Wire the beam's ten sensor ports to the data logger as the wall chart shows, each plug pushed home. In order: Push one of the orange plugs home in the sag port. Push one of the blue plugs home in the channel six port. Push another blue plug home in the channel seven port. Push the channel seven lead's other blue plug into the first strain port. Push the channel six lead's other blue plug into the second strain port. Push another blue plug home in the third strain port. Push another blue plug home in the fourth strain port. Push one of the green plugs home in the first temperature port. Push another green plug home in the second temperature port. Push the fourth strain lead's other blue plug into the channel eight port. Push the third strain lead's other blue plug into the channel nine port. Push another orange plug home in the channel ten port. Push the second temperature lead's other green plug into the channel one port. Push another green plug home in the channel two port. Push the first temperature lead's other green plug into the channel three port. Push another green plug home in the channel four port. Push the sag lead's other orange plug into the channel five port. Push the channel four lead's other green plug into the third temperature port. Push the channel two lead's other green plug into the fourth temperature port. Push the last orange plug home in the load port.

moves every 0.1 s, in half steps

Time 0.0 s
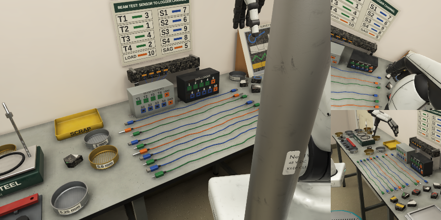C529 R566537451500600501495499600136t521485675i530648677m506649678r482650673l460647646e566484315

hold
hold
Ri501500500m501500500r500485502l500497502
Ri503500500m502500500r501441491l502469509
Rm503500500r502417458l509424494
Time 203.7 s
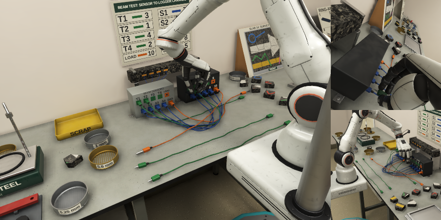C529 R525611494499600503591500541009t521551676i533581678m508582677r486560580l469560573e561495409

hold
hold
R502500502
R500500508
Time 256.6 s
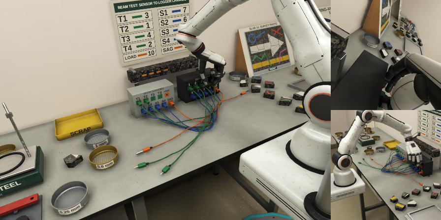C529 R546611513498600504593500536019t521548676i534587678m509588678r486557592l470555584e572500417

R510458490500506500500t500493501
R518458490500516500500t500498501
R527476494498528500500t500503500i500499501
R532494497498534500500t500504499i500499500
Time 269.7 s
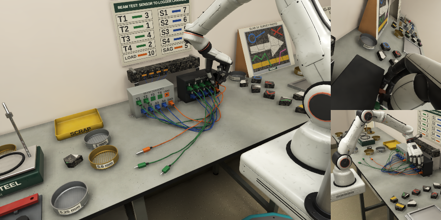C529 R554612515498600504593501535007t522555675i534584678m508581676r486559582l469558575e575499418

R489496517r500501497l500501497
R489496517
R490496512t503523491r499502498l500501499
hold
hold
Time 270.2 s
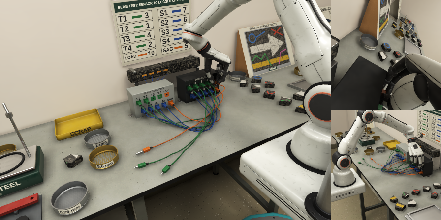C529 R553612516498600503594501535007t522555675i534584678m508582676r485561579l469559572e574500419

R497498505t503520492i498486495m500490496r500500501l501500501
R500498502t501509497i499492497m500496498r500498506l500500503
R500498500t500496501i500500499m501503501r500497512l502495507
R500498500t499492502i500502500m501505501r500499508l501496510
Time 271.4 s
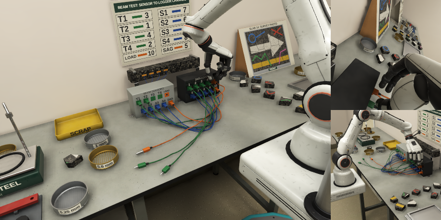C529 R552604512497600504591501542025t521540677i534587678m509587678r486557594l470555585e577495412

R464498428500466500500t500505499
R462502428500466500500t500505499
R462502428500464500500
R462500428500464500500
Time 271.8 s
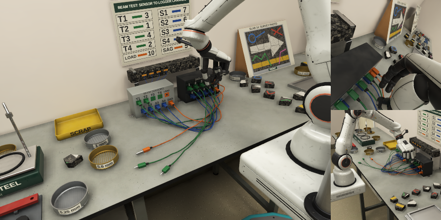C529 R544604496497600504576500565021t522545677i534587678m509587678r486557594l470555585e581488398

R462500428498464500500
R462500428498466500500
R463500430498466502500
R462500428498464502500
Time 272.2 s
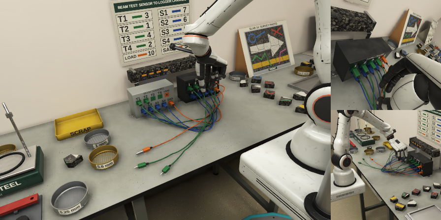C529 R535604480497600503556499583020t521546677i534587678m509587678r486557594l470555585e587485388

R462500428498464500500
R463498430498466500500
R463498430498466502500
R463500430498464502500
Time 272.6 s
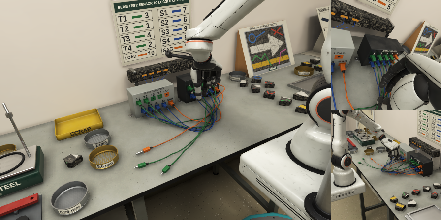C529 R527604464496600503532499595020t522546677i534587678m509587678r486557594l470555585e594483379

R461500431498464500500
R461500431496464501500
R461498431496466501500
R463498432498466500500
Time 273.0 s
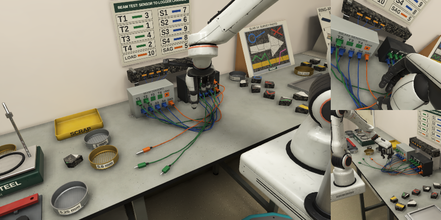C529 R518605448496600502506499600020t521546677i534587678m509587678r486557594l470555585e600482374

R461500433498464502500
R461500431497464503500
R461500431496464501500
R459498431498464500500
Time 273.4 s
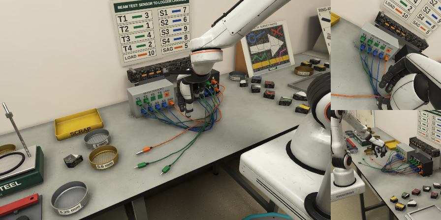C529 R510605432496600501478498598020t521546677i534587678m509587678r486557594l470555585e605482372

R461502433498464500500
R461506433496464501500
R462510435496464501500
R462514435496464501500
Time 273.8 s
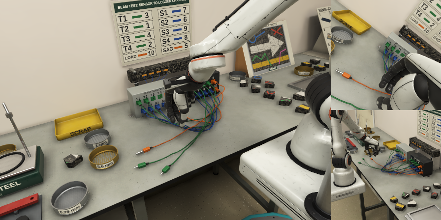C529 R501606417497600500452499588020t521546677i534587678m509587678r486557594l470555585e606482372

R464522438497466503500
R465528440498466502500
R468534444498466500500
R469534449498468500500
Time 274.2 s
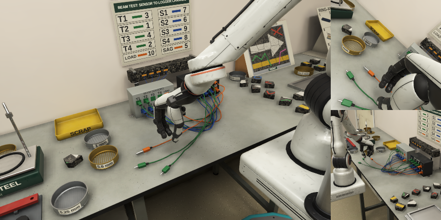C529 R494613403498600499431499572020t521546677i534587678m509587678r486557594l470555585e601482373

R478528462497476503500
R484518475497484503500
R492508490498492502500
R498502498
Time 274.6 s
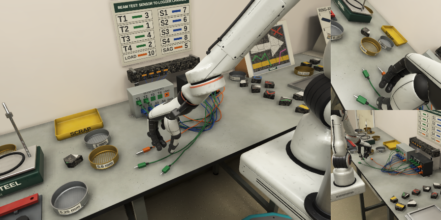C529 R490617396498600498422500563020t521546677i534587678m509587678r486557594l470555585e596482374

hold
hold
hold
hold
R500498502
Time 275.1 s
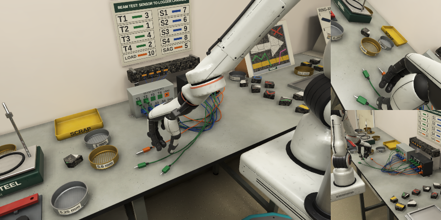C529 R490617396497600498422499563020t521546677i534587678m509587678r486557594l470555585e596482374

R501498504
hold
hold
hold
R501510485
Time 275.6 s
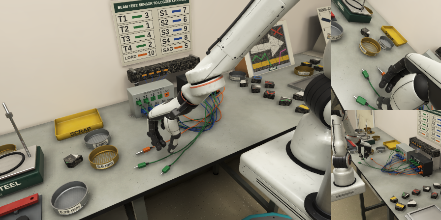C529 R490617397497600498422499563020t521546677i534587678m509587678r486557594l470555585e596482374

R502520469
R501528457
R499532455
R499532467
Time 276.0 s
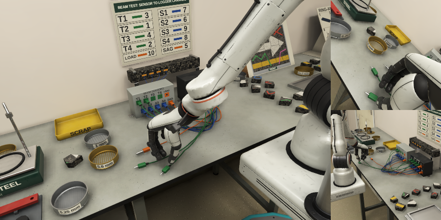C529 R490623388497600498422499563020t521546677i534587678m509587678r486557594l470555585e590483373

R501528484
R503526495
R502524500
R502514500
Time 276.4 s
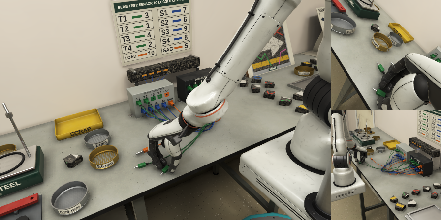C529 R489629386498600498422500563020t521546677i534587678m509587678r486557594l470555585e584484373

hold
hold
hold
Rt501508498i499496499m500496499r500500498l500501498
Rt502518495i498492498m499492497r500500496l501500496
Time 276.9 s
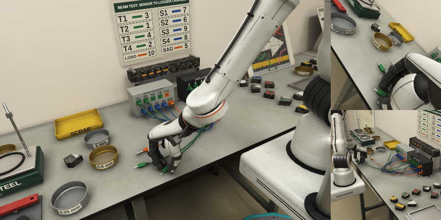C529 R490630386498600497422500563014t521549676i533585677m509584677r486557592l470556584e584484373

Rt503528491i498487496m499487495r500500496l501501496
Rt503524491i498488496m499489495r500500496l501501496
R502498502i498488496m500488495r500500496l501501496
R502494502t503523491i498488496r500501496
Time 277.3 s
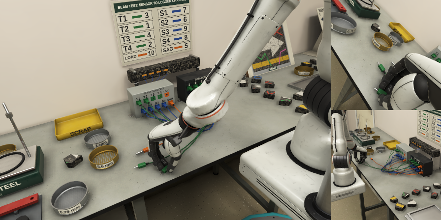C529 R490630386498600497422500563009t522553675i533583677m509583677r486557587l470557578e584484373

R502484502r500501496l500501497
R502472502r500501496l500501497
R501458512500510500500
R499448525500522500500r499501497l500501497
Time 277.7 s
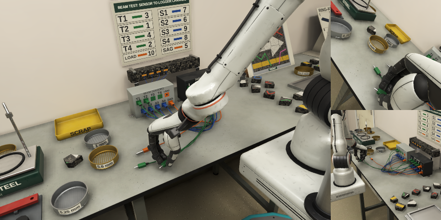C529 R489623388497600498426499567009t522553675i533583677m509583677r486558582l470558575e589483373

R499446535500530500500
R500452539500534500500t502523492r500502498l500501498
R500460539500536498500
R499464541500536498500
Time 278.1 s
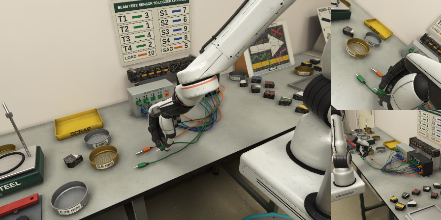C529 R489613396496600498445500584009t522553675i533583677m509583677r486560580l469559572e594483373

R497466544500538500500t502523491r499502499
R499472545502538500500
R500478547502536498500
R498482549500536498500
